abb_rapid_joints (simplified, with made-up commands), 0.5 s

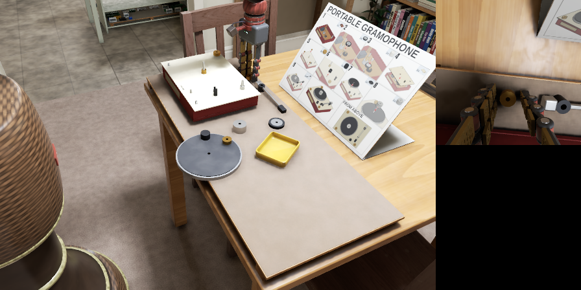R joints -11 71 12 35 0 62 3, 843 166 53, -1 0 -100, 15 -99 0, 37. Torso joints 254. Base. Camera 294 -766 658, 32 69 -65, 91 -42 0
MoveAbsJ [-11.4,71.3,11.7,34.9,0.1,62.1,2.8], v10, fine, tool0;
g_MoveTo 36.8;
Set_torso [254.4];
Set_base [0.0,0.0,0.0];

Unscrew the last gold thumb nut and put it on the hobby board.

MoveAbsJ [-11.4,68.3,12.3,36.8,0.4,62.2,4.4], v30, fine, tool0;
